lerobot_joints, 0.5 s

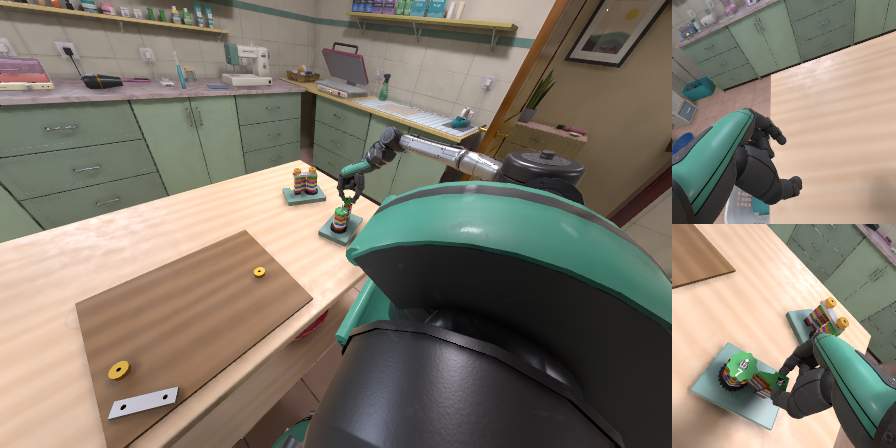R joints 94 111 -95 82 117 -60 -39, 322 -649 909, -10 9 -99, 99 6 -10, 8, tips 15 31 124, 16 64 125, 6 45 65, -10 41 58, -22 41 53. L joints 83 76 -67 106 81 -60 35, 550 303 1001, 0 -26 -97, -100 0 0, 31, tips 15 -15 124, 15 -79 125, 6 -44 74, -10 -40 66, -21 -39 60. Torso joints 234. Base. Head -61 36. Camera 102 -76 1296, 31 -71 -63, -87 -49 12
{"right_j1.pos": 94.3, "right_j2.pos": 111.3, "right_j3.pos": -94.8, "right_j4.pos": 82.1, "right_j5.pos": 116.6, "right_j6.pos": -59.6, "right_j7.pos": -39.2, "right_grip.pos": 8, "right_thumb_x.pos": 15.1, "right_thumb_y.pos": 31.4, "right_thumb_z.pos": 124.2, "right_index_x.pos": 15.5, "right_index_y.pos": 64.2, "right_index_z.pos": 124.7, "right_middle_x.pos": 6.5, "right_middle_y.pos": 44.5, "right_middle_z.pos": 65.0, "right_ring_x.pos": -9.9, "right_ring_y.pos": 41.1, "right_ring_z.pos": 58.0, "right_little_x.pos": -21.7, "right_little_y.pos": 40.6, "right_little_z.pos": 52.8, "left_j1.pos": 82.8, "left_j2.pos": 75.9, "left_j3.pos": -67.5, "left_j4.pos": 105.6, "left_j5.pos": 81.1, "left_j6.pos": -59.7, "left_j7.pos": 35.4, "left_grip.pos": 32, "left_thumb_x.pos": 14.7, "left_thumb_y.pos": -15.2, "left_thumb_z.pos": 124.1, "left_index_x.pos": 15.3, "left_index_y.pos": -78.5, "left_index_z.pos": 125.0, "left_middle_x.pos": 6.3, "left_middle_y.pos": -43.5, "left_middle_z.pos": 74.3, "left_ring_x.pos": -9.6, "left_ring_y.pos": -40.4, "left_ring_z.pos": 65.5, "left_little_x.pos": -21.2, "left_little_y.pos": -39.3, "left_little_z.pos": 59.5, "t1.pos": 234.0, "forward.pos": 0.0, "left.pos": 0.0, "turn_left.pos": 0.0, "pan.pos": -60.9, "tilt.pos": 35.7}

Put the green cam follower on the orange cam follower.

{"right_j1.pos": 98.3, "right_j2.pos": 110.4, "right_j3.pos": -99.9, "right_j4.pos": 74.9, "right_j5.pos": 129.1, "right_j6.pos": -62.1, "right_j7.pos": -46.3, "right_grip.pos": 0, "right_thumb_x.pos": 15.6, "right_thumb_y.pos": 38.1, "right_thumb_z.pos": 122.2, "right_index_x.pos": 16.3, "right_index_y.pos": 58.7, "right_index_z.pos": 123.5, "right_middle_x.pos": 6.4, "right_middle_y.pos": 44.1, "right_middle_z.pos": 65.2, "right_ring_x.pos": -9.9, "right_ring_y.pos": 41.6, "right_ring_z.pos": 57.5, "right_little_x.pos": -21.4, "right_little_y.pos": 40.8, "right_little_z.pos": 52.8, "left_j1.pos": 82.8, "left_j2.pos": 75.9, "left_j3.pos": -67.5, "left_j4.pos": 105.6, "left_j5.pos": 81.1, "left_j6.pos": -59.7, "left_j7.pos": 35.4, "left_grip.pos": 33, "left_thumb_x.pos": 14.7, "left_thumb_y.pos": -15.2, "left_thumb_z.pos": 124.0, "left_index_x.pos": 15.3, "left_index_y.pos": -78.6, "left_index_z.pos": 125.0, "left_middle_x.pos": 6.3, "left_middle_y.pos": -43.5, "left_middle_z.pos": 74.4, "left_ring_x.pos": -9.6, "left_ring_y.pos": -40.5, "left_ring_z.pos": 65.6, "left_little_x.pos": -21.2, "left_little_y.pos": -39.5, "left_little_z.pos": 59.3, "t1.pos": 234.0, "forward.pos": 0.0, "left.pos": -0.1, "turn_left.pos": 0.0, "pan.pos": -60.8, "tilt.pos": 35.7}
